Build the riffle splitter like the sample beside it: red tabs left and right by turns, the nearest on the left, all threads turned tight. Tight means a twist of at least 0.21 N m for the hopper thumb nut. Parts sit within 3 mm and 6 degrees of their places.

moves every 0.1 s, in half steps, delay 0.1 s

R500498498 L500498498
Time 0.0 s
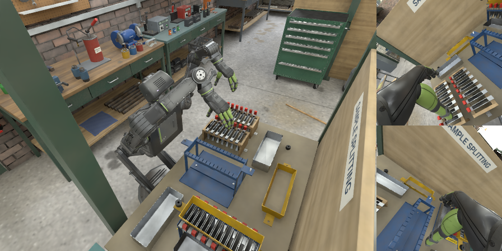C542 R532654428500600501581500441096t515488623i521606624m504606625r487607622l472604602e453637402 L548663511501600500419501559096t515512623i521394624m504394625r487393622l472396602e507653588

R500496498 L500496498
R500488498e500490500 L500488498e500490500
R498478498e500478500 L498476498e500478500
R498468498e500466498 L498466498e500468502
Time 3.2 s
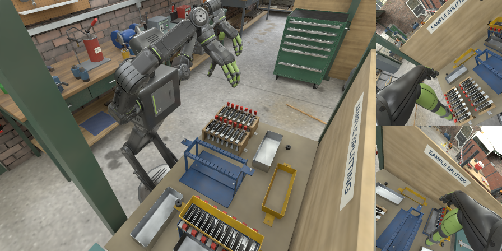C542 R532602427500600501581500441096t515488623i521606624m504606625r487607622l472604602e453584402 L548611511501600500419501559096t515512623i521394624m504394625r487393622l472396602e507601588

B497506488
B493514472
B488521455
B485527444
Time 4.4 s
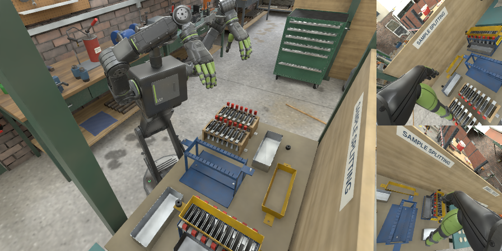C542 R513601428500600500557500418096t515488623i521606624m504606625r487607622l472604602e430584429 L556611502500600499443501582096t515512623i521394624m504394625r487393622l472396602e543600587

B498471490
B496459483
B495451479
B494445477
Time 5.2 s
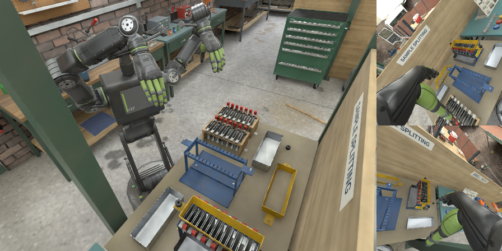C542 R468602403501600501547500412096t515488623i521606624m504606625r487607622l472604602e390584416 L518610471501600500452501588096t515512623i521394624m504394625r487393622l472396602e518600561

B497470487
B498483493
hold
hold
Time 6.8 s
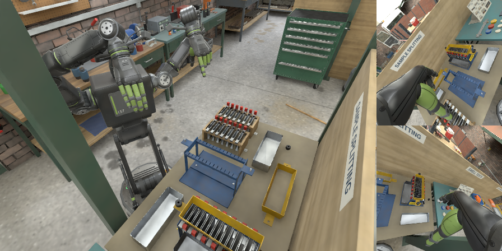C542 R456602398500600500545500410096t515488623i521606624m504606625r487607622l472604602e374584412 L509610464500600499455501589071t515512623i516396624m506456580r490460575l478463572e508601551

Lm500500495l501500496
L505508507500496500500t500490501i499511501r500499496l501499496
L522524518500486500500t500488501
L540542529500474500500t500487501i500513501l500499498
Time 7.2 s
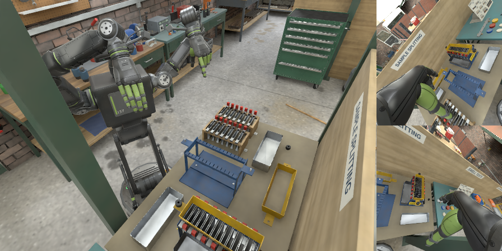C542 R456602398500600500545500411096t515488623i521606624m504606625r487607622l472604602e374584412 L510612465501600500453501588064t515507624i515401625m506456574r490460568l479461561e508601552

L556560540500462500500t500488500i500513500
L568572548500456500500t500487500i500513500
L573576551500452500500t500487500i500512500
L575580553502450498500t500488500i500512500e508570529
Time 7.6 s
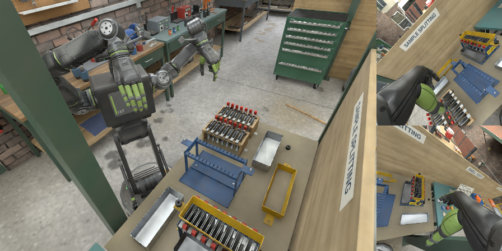C542 R456602398501600500545500411096t515488623i521606624m504606625r487607622l472604602e374584412 L524626474500600499430501571040t515491624i515417625m506456574r490460567l479461560e512614557

L577580553504450497500t500489500i500512500e487550537
L575580553502450500500t500491500i500511500e467526543
L576580555502450498500t500491500i500505500e461510540
L577580555502450498500t500500499i500503500
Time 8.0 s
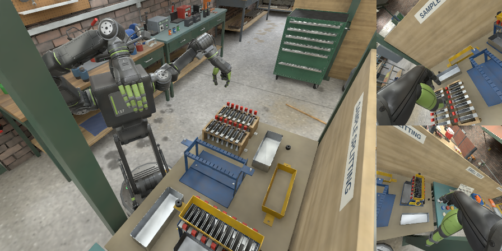C542 R456601398501600500545500411096t515488623i521606624m504606625r487607622l472604602e374584412 L541644486500600499408500540021t515479624i515430625m506456574r490460567l479461560e511626565

L577580555502450498500t501486497i502517496m500500498r500500498l500500498
L577580555502450498500t500496499i500505499m500500501r500500499l500500499
L580582556502450500500t502480495i503519494m500500498r500500498l500500498
L580582556502450500500t500504502i499492502m500500501r500500501l500500501
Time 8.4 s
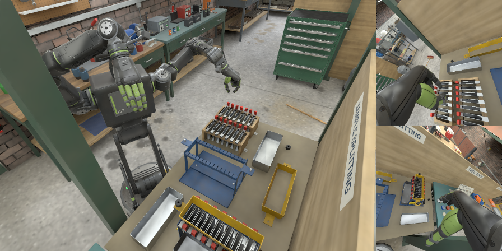C542 R456602398501600500545500410096t515488623i521606624m504606625r487607622l472604602e374584411 L558663497500600499400500504006t516470623i516440624m506457574r490460565l479461558e505625569

L579580554502450498500t499505502
L579580554502450498500i498487503
L577580555502450498500
L578580557502448498500
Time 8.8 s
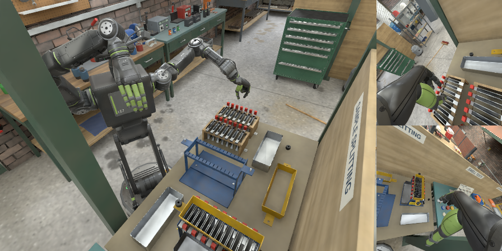C542 R456602398501600500545500410096t515488623i521606624m504606625r487607622l472604602e374584411 L576681509499600500405499468013t515473624i516434625m506456574r490460566l479461559e509625566

L580580556502448498500
L580580556502450498500
L580580556502450498500
L573578553500452498500
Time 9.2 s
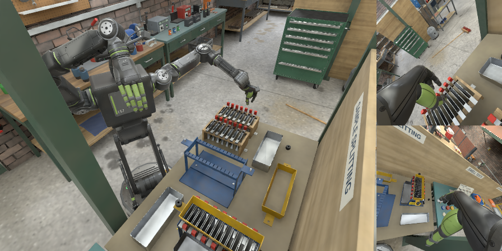C542 R456602398501600500545500410096t515488623i521606624m504606625r487607622l472604602e374584411 L594699520499600500424499435014t515473624i516433625m506456574r490460566l479461559e519631557

L563572545500458498500
L545562534502470498500
L520552519502484498500
L504536509
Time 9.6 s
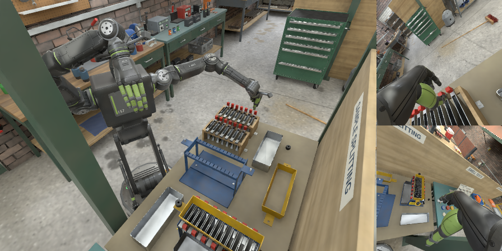C542 R456602398500600500545500410096t515488623i521606624m504606625r487607622l472604602e374584411 L606715528499600500444499417014t515474624i516433625m506456574r490460566l479461559e529642546

L499520504
L496508503
L496502501
L498498500
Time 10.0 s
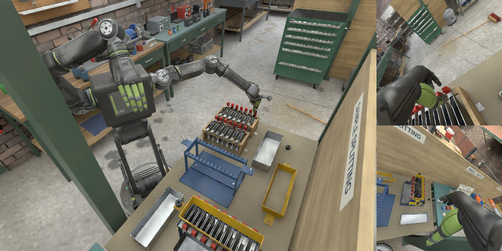C542 R456602398501600500545500410096t515488623i521606624m504606625r487607622l472604602e373584411 L607720529500600500445500417014t515474624i516433625m506456574r490460566l479461559e530644544

hold
hold
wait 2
L496494503
L494492503
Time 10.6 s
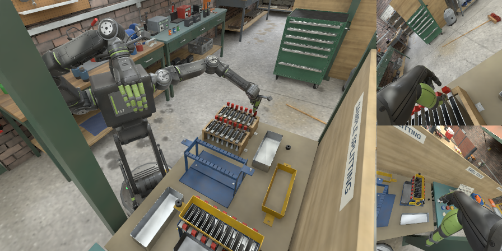C542 R456602398500600500545500410096t515488623i521606624m504606625r487607622l472604602e374584411 L607720529500600500445500417014t515474624i516433625m506456574r490460566l479461559e530644544

hold
hold
L498500500
L503512504
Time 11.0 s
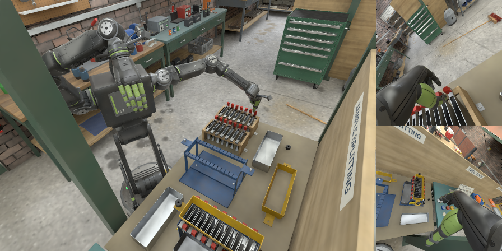C542 R456602398500600500545500410096t515488623i521606624m504606625r487607622l472604602e374584411 L606719529500600500445500417014t515474624i516433625m506456574r490460566l479461559e530643545

L505524505
L503524506
L501516504
L500510502
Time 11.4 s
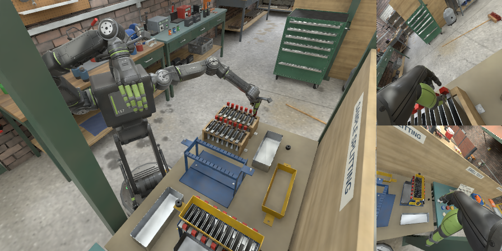C542 R456602398500600500545500410096t515488623i521606624m504606625r487607622l472604602e374584411 L608725530500600500445500417014t515474624i516433625m506456574r490460566l479461559e531645543

L498504502
L498500502
hold
hold
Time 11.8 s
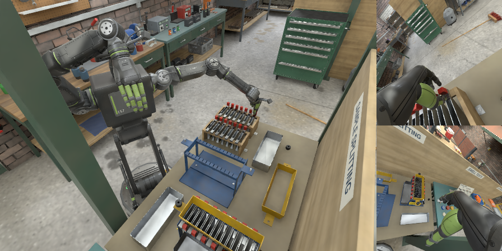C542 R456602398500600500545500411096t515488623i521606624m504606625r487607622l472604602e374584411 L608726530500600500445500417014t515474624i516433625m506456574r490460566l479461559e531646542

hold
Lt500494500i499504500
hold
Lt500494500i500504500
Lt500501500i500504500
Li500504500
